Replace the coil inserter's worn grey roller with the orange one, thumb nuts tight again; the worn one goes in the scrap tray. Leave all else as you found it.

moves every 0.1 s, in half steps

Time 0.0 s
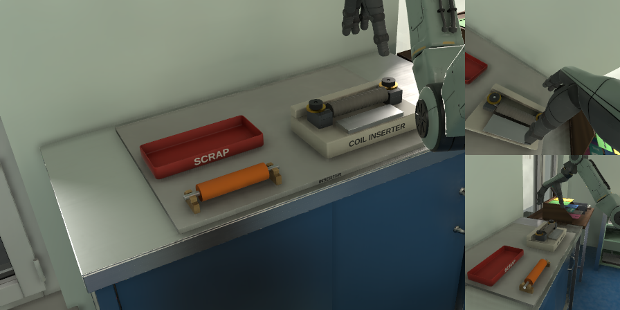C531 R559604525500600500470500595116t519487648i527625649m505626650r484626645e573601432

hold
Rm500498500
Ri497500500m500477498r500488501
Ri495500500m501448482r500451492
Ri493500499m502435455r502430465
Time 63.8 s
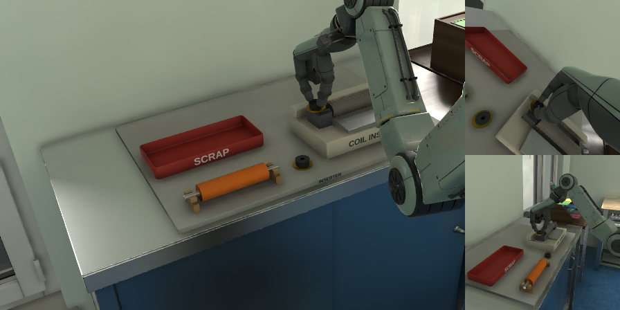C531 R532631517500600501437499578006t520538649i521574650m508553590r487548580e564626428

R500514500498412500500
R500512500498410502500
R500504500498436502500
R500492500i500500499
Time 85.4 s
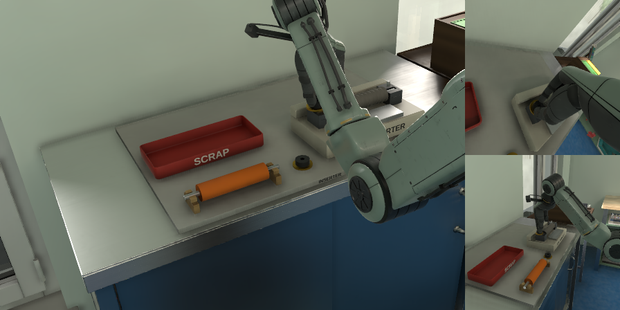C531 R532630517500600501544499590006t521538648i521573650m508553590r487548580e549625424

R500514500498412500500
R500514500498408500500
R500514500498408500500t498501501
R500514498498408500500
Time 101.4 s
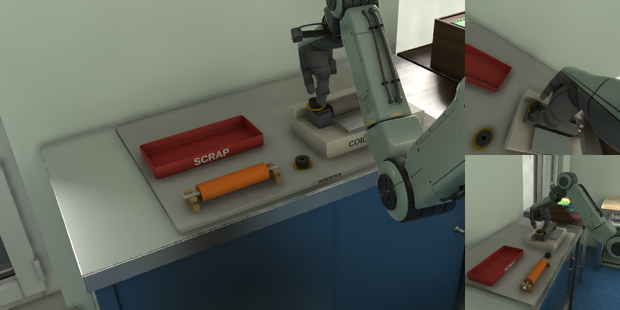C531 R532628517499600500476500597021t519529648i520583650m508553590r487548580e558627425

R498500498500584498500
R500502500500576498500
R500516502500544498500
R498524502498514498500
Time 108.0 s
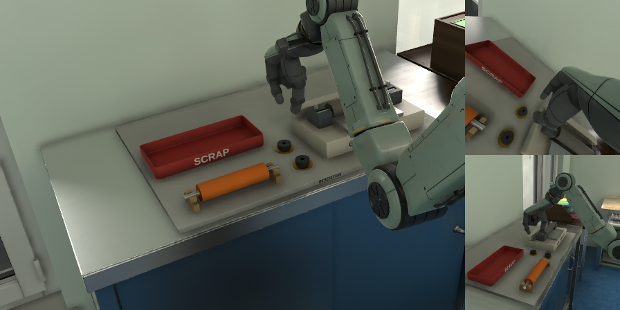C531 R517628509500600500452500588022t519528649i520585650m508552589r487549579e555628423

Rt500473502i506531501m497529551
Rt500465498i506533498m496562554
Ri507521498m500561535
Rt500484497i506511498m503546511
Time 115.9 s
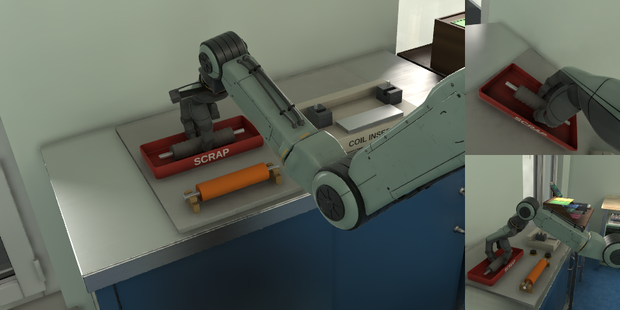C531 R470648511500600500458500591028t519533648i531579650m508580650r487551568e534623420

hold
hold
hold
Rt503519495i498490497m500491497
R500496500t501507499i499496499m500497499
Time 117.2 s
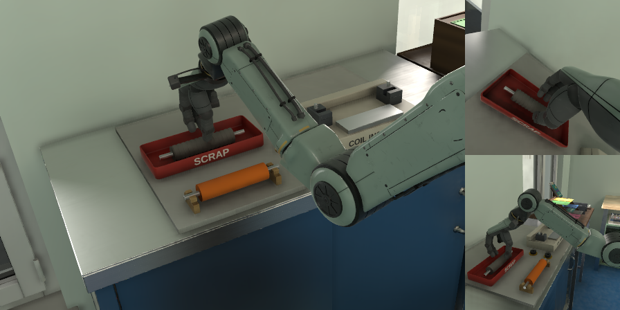C531 R472639508500600501458499591038t519528648i531585650m508584650r487551569e534622421

R532472422r500499506
R538492411r500499507
R541502407
R539502407r500499504
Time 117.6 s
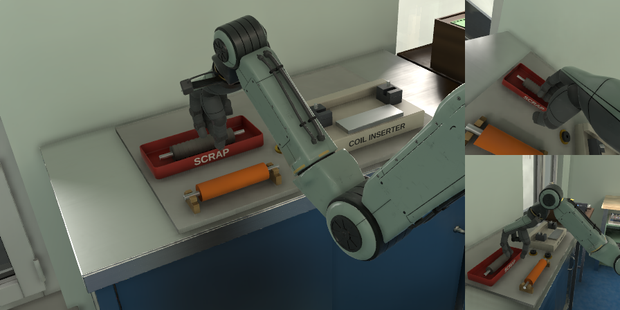C531 R480635490499600501458498591039t519528648i531585650m508585650r487549578e539631410

R536502413
R532504422496502497500
R523508445r500500501
R513512472
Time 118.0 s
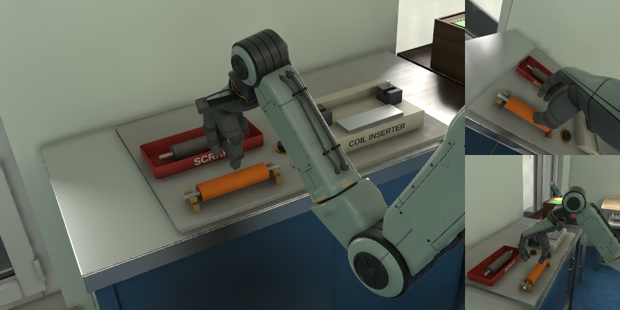C531 R486636473499600501459499591039t519528648i531585650m508585650r487549579e545637399

R506512489498500500500
R503508496
R500504498
hold
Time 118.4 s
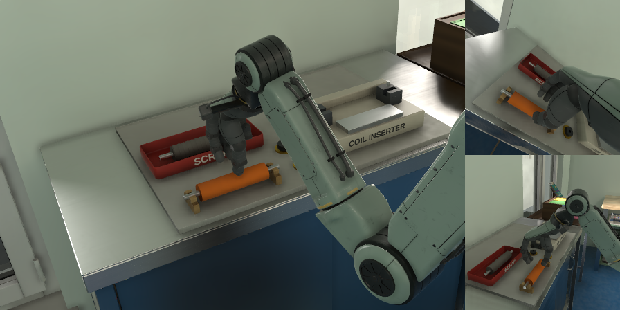C531 R487638472499600500459499591039t519528648i531585650m508585650r487549580e546638398

hold
hold
R500522500t500497501i500502500m500503500
R498542498
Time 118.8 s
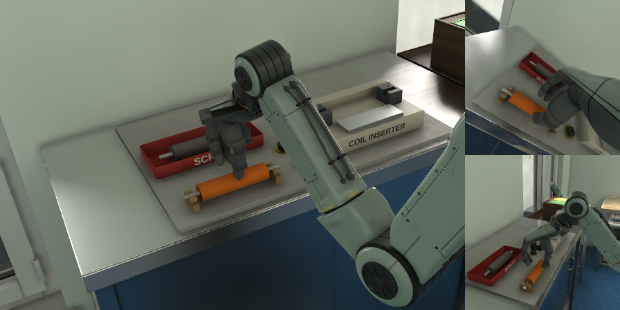C531 R487641472500600500459500591041t519526649i531586650m508586650r487549580e546639397

R498546498t500498500
R500538500
R500524500
hold
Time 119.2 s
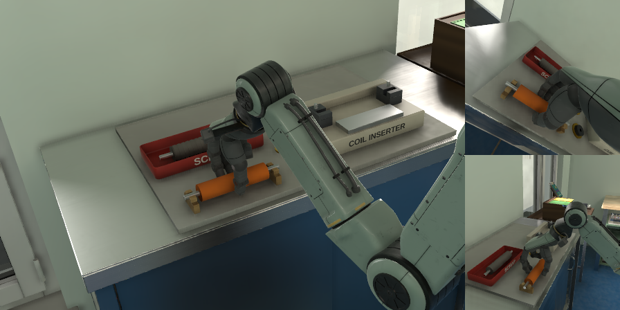C531 R487648471500600500459500591043t519525648i531587650m508587650r487549580e550640393

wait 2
Rt500503500i500496500m500496500
R500502500t500505500i500494500m500495500
Rm500495500
Rt500504500i500494500m500495500
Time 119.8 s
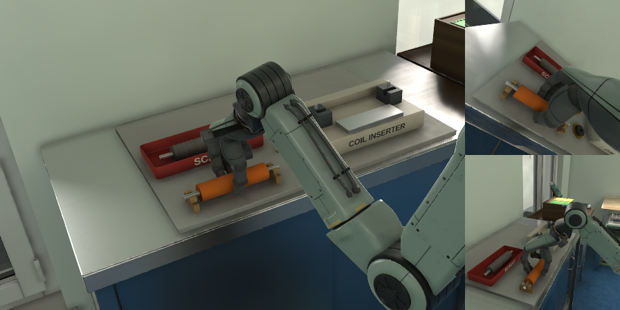C531 R487648471500600500459500591035t519529648i531582650m508583650r487549580e550641393

Rt500503500i500494500m500495500
Rt500499500i500499500m500495500
R502502500t500501500i500498500m500499500
Rt501510498i499494498m500496498r500500498
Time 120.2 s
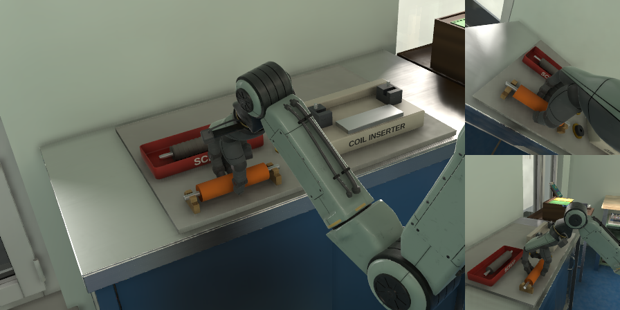C531 R487648471500600500459500591032t519529649i531580650m508579650r487549580e550641393

Rt502521495i499489497m500492496r500500496
R500498500t502526493i498487496m499489496
R500488500m499489496r500500496
R500476500t502525493i498486496m499488496r500500497
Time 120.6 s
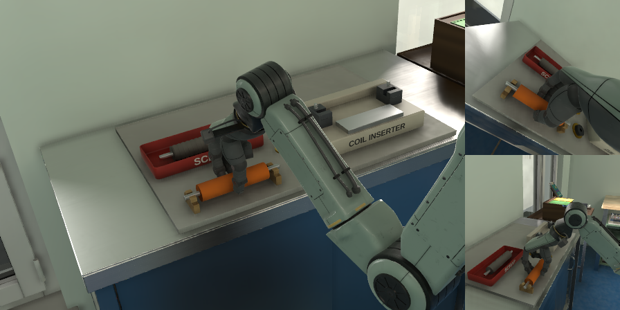C531 R487648471500600500459500591028t519532648i531578650m508579650r487549576e550640393

R506458503r500500497
R515444510r500500497
R536442528
R558446545r500501497
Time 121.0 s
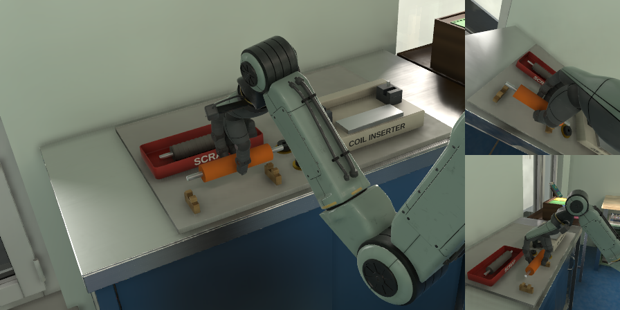C531 R491637474500600501459499591028t519531649i531578650m508578650r487549572e547638399

R571450554
R572452556r500501497
R574460556
R576470556500500498500r500501498
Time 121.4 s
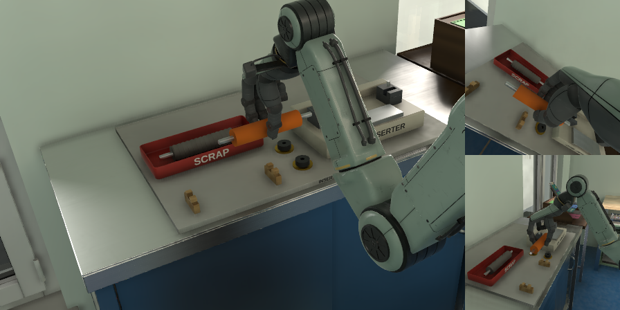C531 R507627487499600500458500591028t519531649i531578650m508578650r487550569e550634410

R578484559
R580494561
R581498561
R580498559
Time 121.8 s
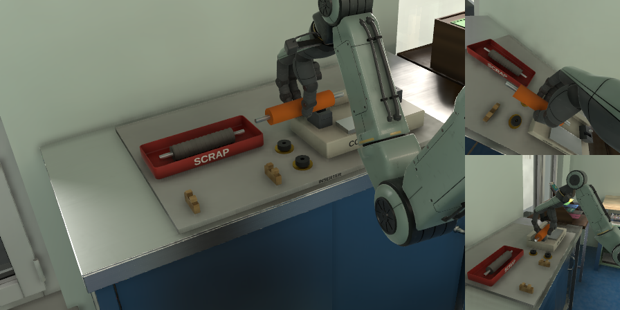C531 R525625500500600500458500591028t519531649i531578650m508578650r487551568e558631419

R580498559
R580498559
R580496561
R578500559
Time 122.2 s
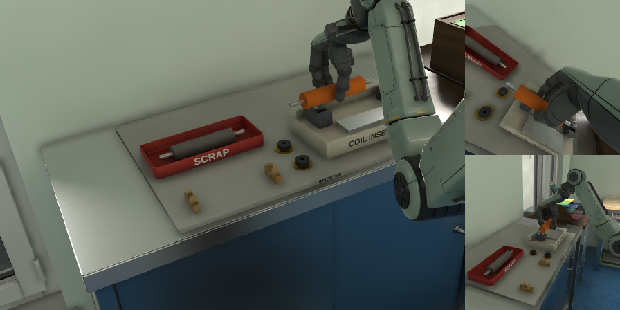C531 R540625512500600500458500591028t519531649i531578650m508578650r487551568e566627427

R571506554
R560512544
R534518526
R511518508
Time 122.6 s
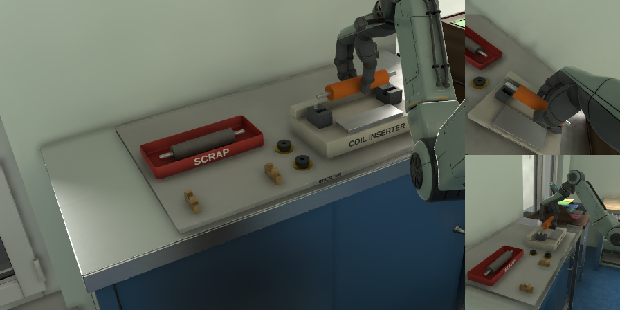C531 R555627523500600500458500591028t519531649i531578650m508578650r487551568e573624431

R500514498
R498506498
hold
hold
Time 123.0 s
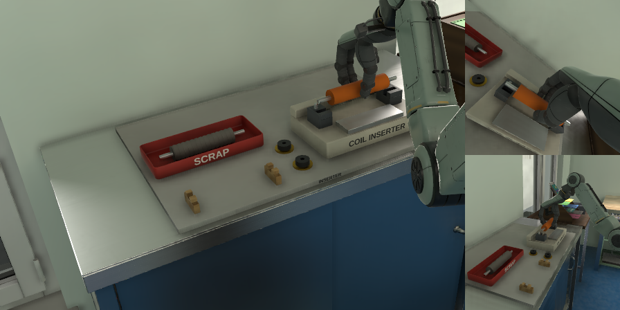C531 R555630523500600500458500591028t519531649i531578650m508578650r487551568e573625429

hold
R496512499
R496524499500502500500
R498524498
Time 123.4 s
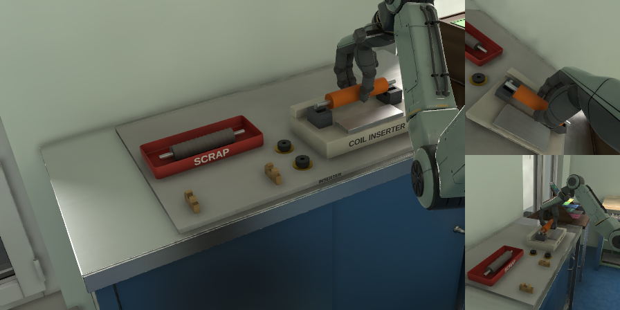C531 R555632523500600500459500591028t519531649i531578650m508578650r487551568e572626428

R500518498
R500514500
R500510500
R500510500
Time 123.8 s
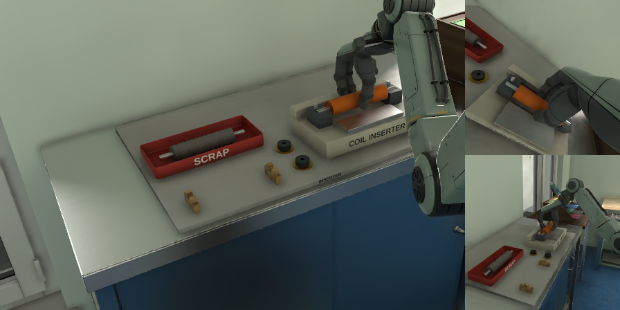C531 R555637523500600500459500591028t519531649i531578650m508578650r487551568e572627426

R500510498
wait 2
R500502500t501513497i499493498m500494498
R500500500t500501500i500499500m500499500
Rt500499500i500501500m500501500
R500498500i500501500
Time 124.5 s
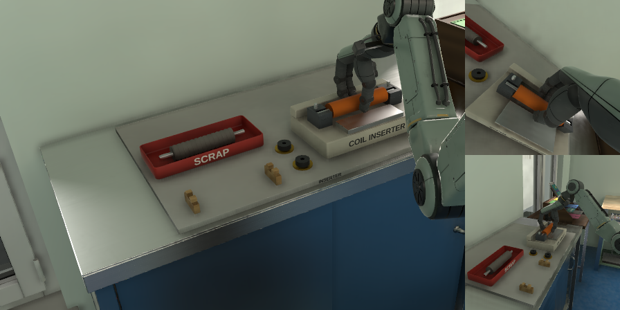C531 R555638523500600500459500591030t519530649i531579650m508579650r487551568e572628426

R500496500t500500499i500501500m500501500
R500492500t500499500i500501500m500501500
R500476500t500496500i500505500m500505500r500500501
R498460500t500493500i500507500m500507500r500498506
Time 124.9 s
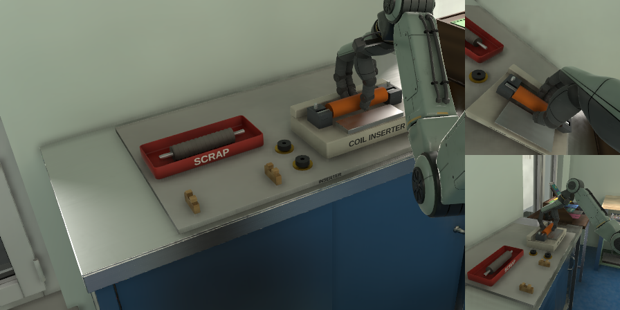C531 R555636523500600500459500591035t519528649i531581650m508581650r487551568e572627427

R488458496t500496500r500499506
R481464493t500499500r500499507
R485480494r500499506
R494494497r500499505
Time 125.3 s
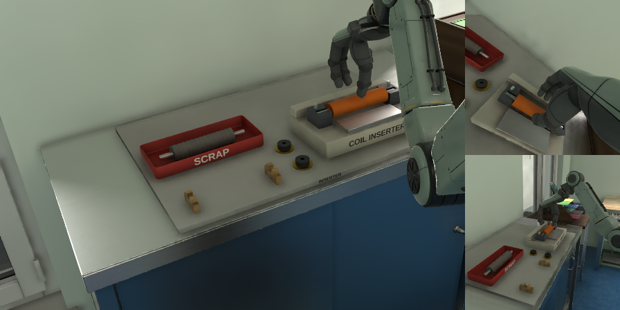C531 R552628522500600500459500591044t519524649i531587650m508587650r487549576e571625430

hold
Rr500500502
hold
hold
Ri499502500m500499499
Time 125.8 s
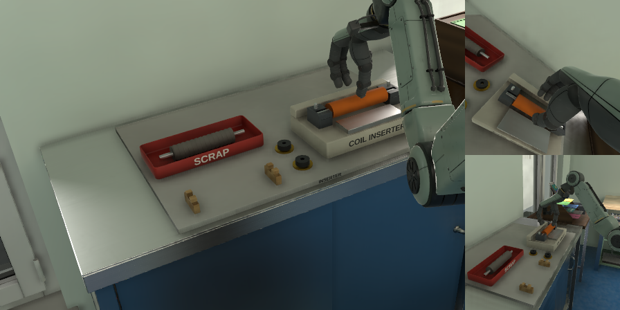C531 R552628522500600500459500591044t519524649i531587650m508587650r487548580e571625430

Rt500492502i497511502m499489494
Rt500478502i495523502m498471473
Rt501472500i494532499m499469455
Rt501472497i494527496m502478451
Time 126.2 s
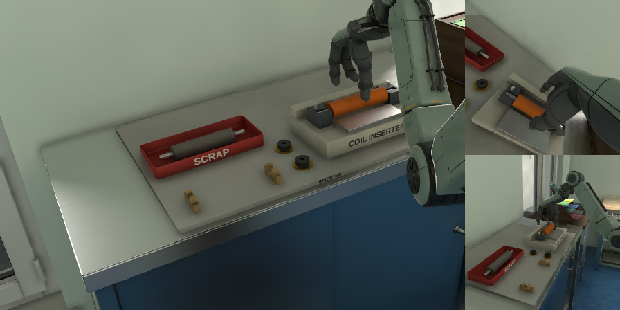C531 R552628522500600500459500591061t519506651i526610652m506560624r487548580e571625430

Rt500481497i493515496m502492470
Rm500499485
Rm500500494
hold
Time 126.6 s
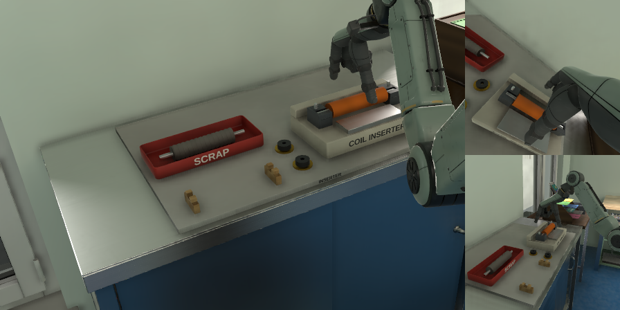C531 R552628522500600500459500591083t519487647i520625648m508553591r487548580e571625430

R488500496500498500500t500505501i500496501
R469500489500494500500t500509502i500493502
R447500479500488500500t500512501i500490501
R426500470500484500500t500510500i500490500
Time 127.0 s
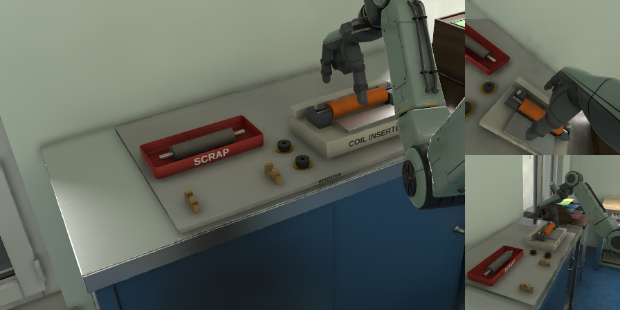C531 R546628520500600500455500589071t519495649i520618650m508552590r487548580e568626429

R414500466500482500500t500508500i500490500
R408498465500480500500t500507500i500490500
R409502463500478500500t500509500i500490500
R411508464498478500500t500511500i500489500
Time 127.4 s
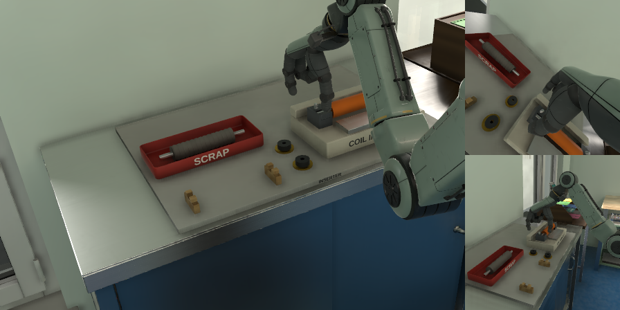C531 R526628512501600501442500581054t519506649i520604650m508552590r487548580e560627426

R428526470498482502500t500510500i500489500
R454550483500488502500t500510500i500489500
R479556493t500509500i500489500
R492540497500498502500t500510500i500490500
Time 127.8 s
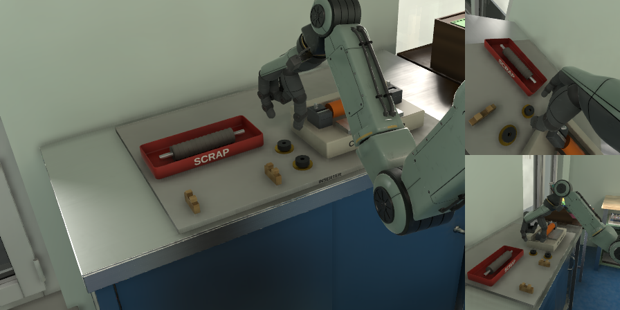C531 R514637508501600500434500575035t519518649i520591650m508552590r487548580e557630421

R500524500t500510500i500495500
R502512500t500499500
Rt501505499i501491499m500500498r500500499
Rt501500500i500498500m500501500r499500500
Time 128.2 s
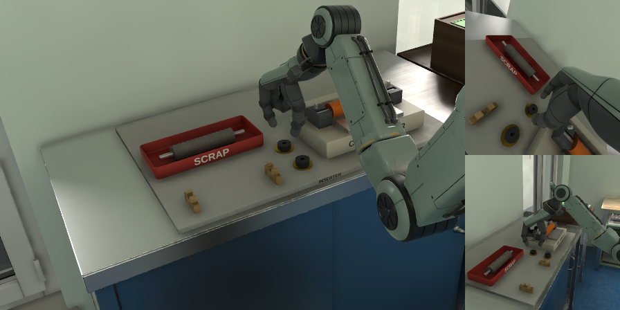C531 R514641507500600500434500575026t519524649i520585650m508552589r487548580e558631419

R500500500t500505500r500500501
Rt500506499i500496499m500501500r500500499
Rt501513497i502487497m500500496r500500496
R500510500t500501500i500501500m500499500r501500500
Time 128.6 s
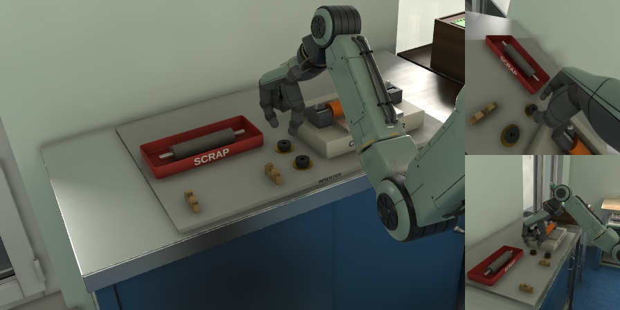C531 R514641507500600500434500575015t520532648i521578649m508553588r486548578e558631419

R500530500i499506501r500500502
R500542500t499494502m500500502
R500540500m500500501
R502530500
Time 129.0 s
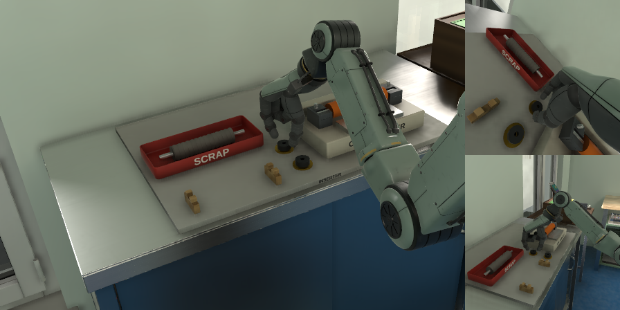C531 R514647507500600500434500575020t520529649i520583650m508552589r487548580e559633416

hold
R500502500
hold
hold
Rt500505500i500497500
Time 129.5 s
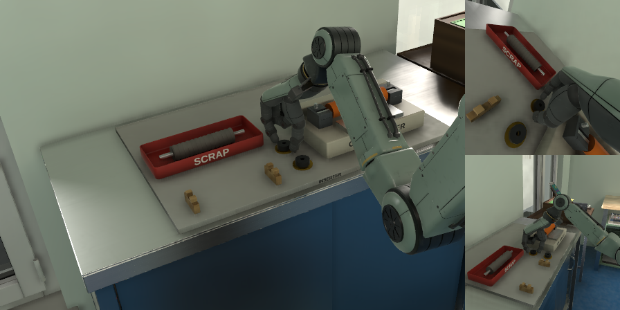C531 R514650507500600500434500575020t519529649i520584650m508552589r486548580e559633415

R500502500t500507500i500495500
hold
Rt500506500i500495500
Rt500503499i500497499r500500499
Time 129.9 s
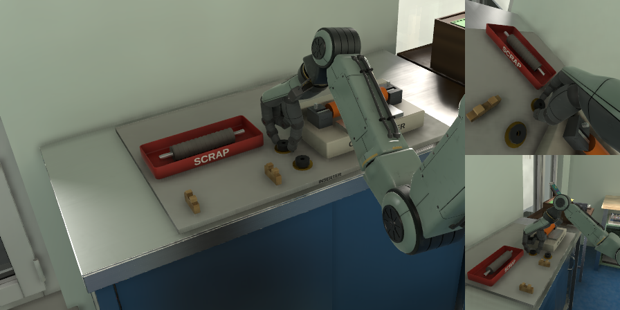C531 R514651507500600500434500575013t519535649i520580650m508552589r486548580e559633415

Rt501508498i501492498m500500498r500500497
Rt501513496i502486496m500500496r500500496
Rt501515496i502485496
Rt502515496m500500496r500500496
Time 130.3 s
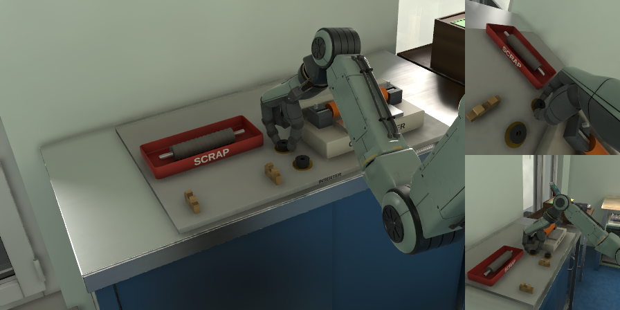C531 R514651508500600500434500575011t518536649i520578650m508552586r486548576e559633415

R500498500i502485496m500500496
R500484500500498500500m500500496r500500497
R500464500m500500496r500501497
R500440500500496500500
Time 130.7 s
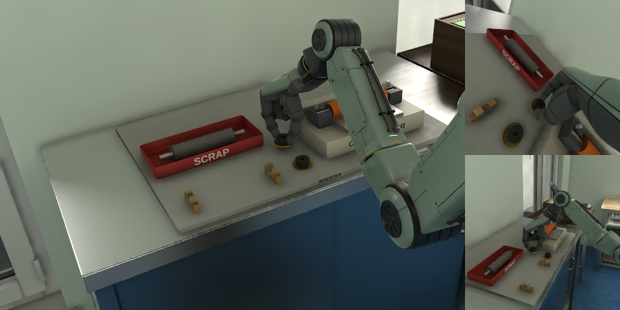C531 R514645508500600500433500574011t519536649i520578650m508552581r486549572e559632417

R500420500500494500500t503515496i502486496m500500496r500501497
R502406500500494500500
R508404503500492500500m500501497r500501497
R528418515498486500500
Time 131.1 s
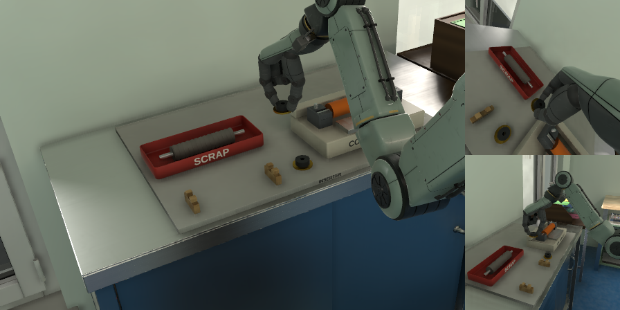C531 R515625508500600501428499570011t519536649i520578650m508553577r486550569e557626426

R549438526498478500500
R563466534500474500500m500501499r500501499
R569486535500474500500
R553496524498480500500
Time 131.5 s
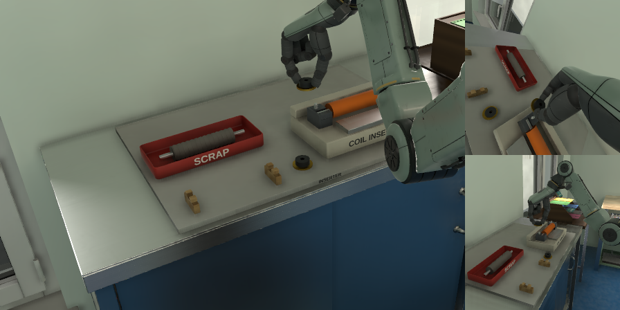C531 R528619514500600500417500557012t519536649i520578650m508554576r486551568e564618437

R530498515500488500500
R513500508
R506500503500498500500
hold
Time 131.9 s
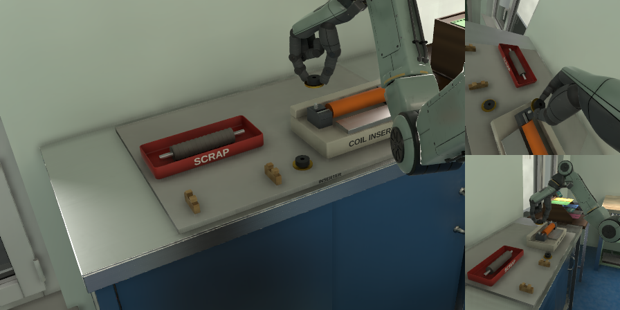C531 R532618517500600500414500551012t519536649i520578650m508554576r486551568e567616439

R502500500
hold
hold
R500518500
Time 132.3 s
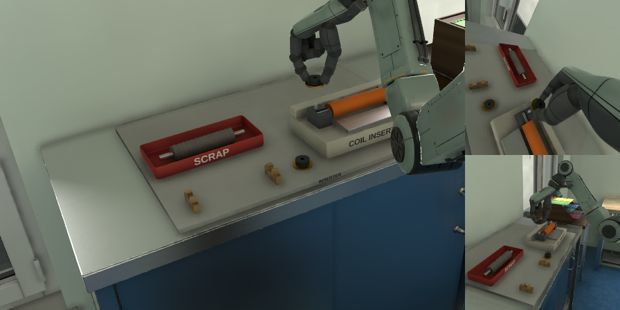C531 R532619517500600500414500551012t519536649i520578650m508554576r486551568e567616439

R500536500
R500546500
R502544500
R500534498
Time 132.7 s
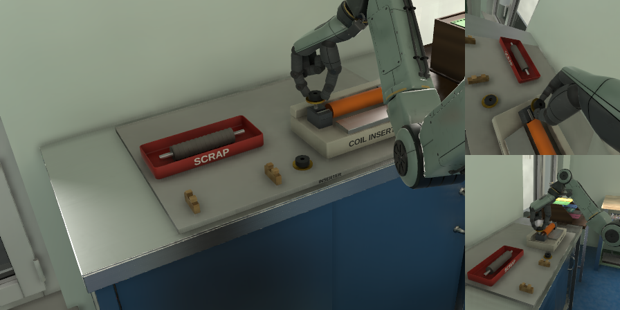C531 R533628517500600500414500551012t519536649i520578650m508554576r486551568e567620436

R500522498
R500514500
R500512500
R500508500
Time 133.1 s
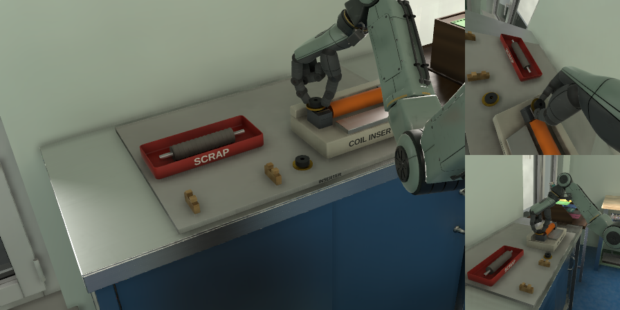C531 R533632517500600500414500551012t519536649i520578650m508554576r486551568e567621434

hold
hold
R500502500500536498500
R500502498500572498500
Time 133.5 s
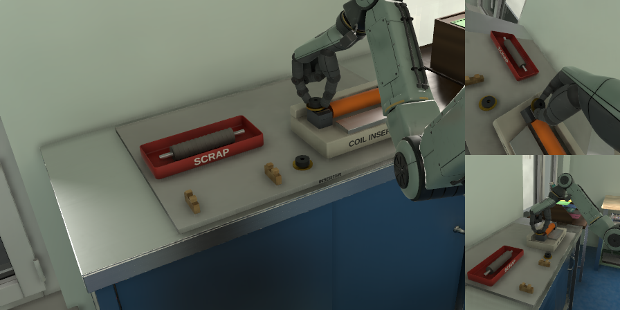C531 R533632517501600500425500567011t519536649i521578650m508554576r486551568e566623432

R498502498500584500500
R498502500500586500500t504515496
R500502500500586500500
R500502500500586500500
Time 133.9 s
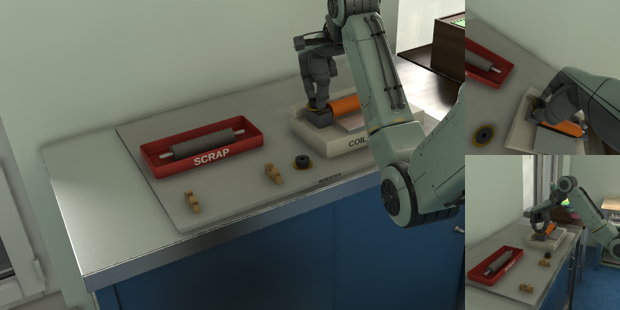C531 R533632517499600499481500598011t519536649i521578650m508554576r486551568e560628424

R498502500500584498500
R498502500500586498500
R500502500500586498500
R500502500500580498500
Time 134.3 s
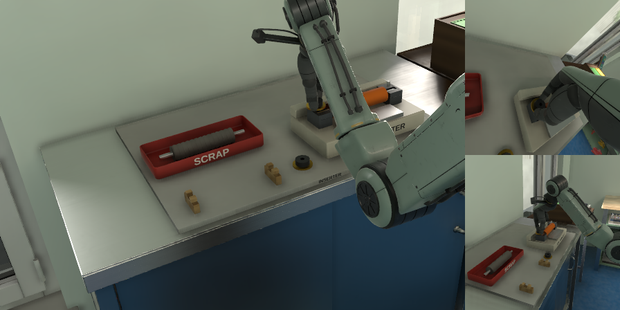C531 R532632516499600500544500590011t519536649i521578650m508554576r486551568e551627423

R500502500500552498500
hold
hold
hold
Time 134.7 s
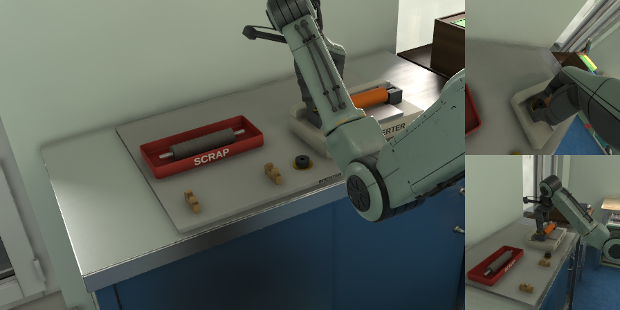C531 R532632516500600500557500582011t519536649i521578650m508554576r486551568e547624425

R500500500t502508498i501493498
R500496502t499500500i500499500
Rt500499500i500501500
R502492500
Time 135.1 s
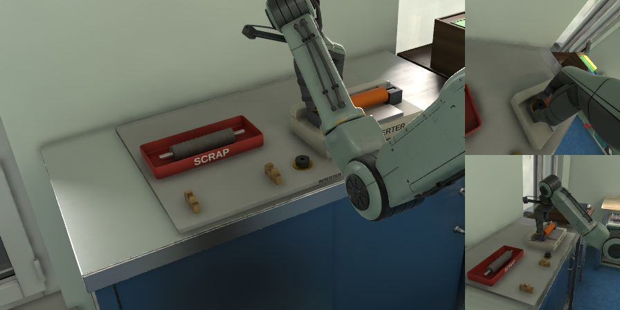C531 R532631517500600500557500582014t518534649i520579650m508554576r486551568e547624425

R500484500t501500500i500501500
R500478500t500499500i500501500
R500486500t500495500i499504500m500499502r500499502
Rm500499507r500498506
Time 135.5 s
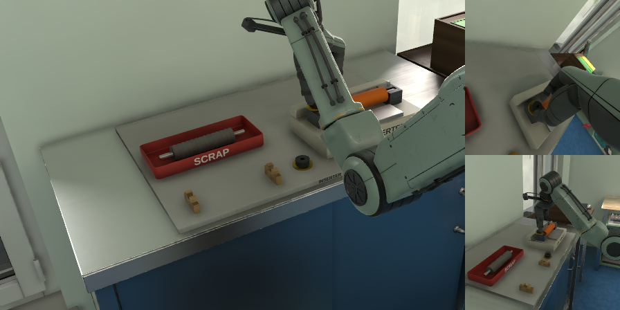C531 R532628517500600500557500582018t519531649i520582650m508553577r486551569e546623427

R500500500m500498509r500499506
Rt501498500i500501500m500499509r500499507
R500500500500494500500t501504500i500499500m500500508r500499507
R500500500500460500500t501506500i501495500
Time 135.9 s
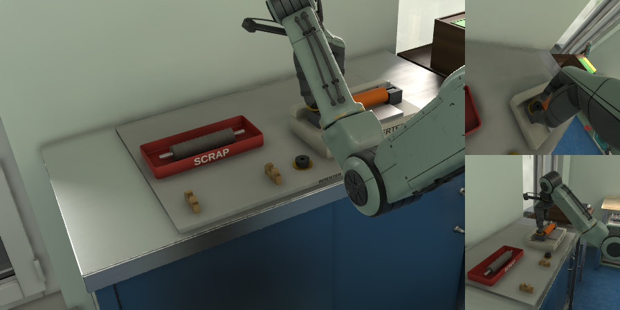C531 R532628517500600500555500583020t519529649i520584650m508552587r487549577e546623426

R500500500500424500500t500506500i501492500
R502500498500410500500t500505500i500496500
R502500498500410500500t500504500i500496500
R500498500500410502500t500500499i499500500
